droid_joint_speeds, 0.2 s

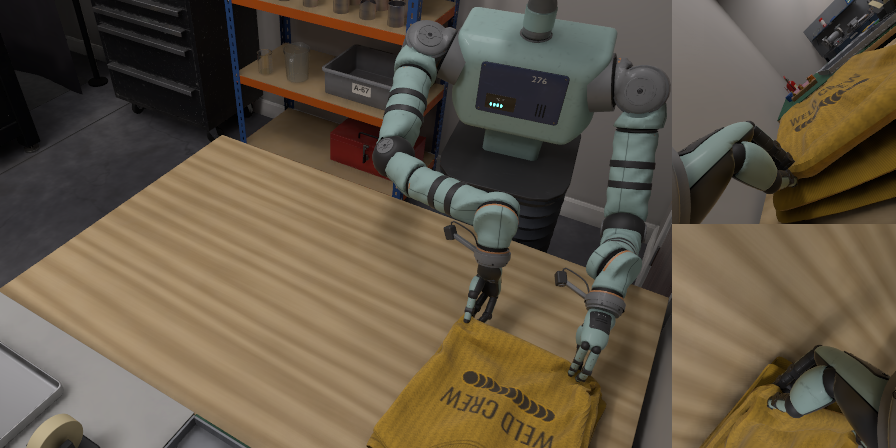R joints 72 11 -53 71 69 -97 -61, 595 43 66, 83 -16 -54, -44 43 -79, 2, tips 11 27 105, 18 41 105, 2 42 105. L joints 32 13 2 96 24 -68 35, 638 240 64, 40 -8 -91, -91 -10 -40, 0, tips 7 -28 105, 18 -37 104, 4 -42 106. Torso joints 222. Base. Camera 1372 104 923, -70 -30 -65, -40 92 1

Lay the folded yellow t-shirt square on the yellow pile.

[-0.01, 0.02, 0.00, 0.03, 0.02, 0.00, -0.05, 1.00, -0.009, -0.064, 0.045, 0.012, 0.063, 0.040, -0.004, 0.043, 0.016, 0.00, 0.01, 0.01, 0.02, 0.01, -0.05, 0.00, 1.00, -0.010, 0.064, 0.038, 0.008, -0.061, 0.031, -0.002, -0.051, 0.018, 0.000, 0.000, 0.000, 0.00]
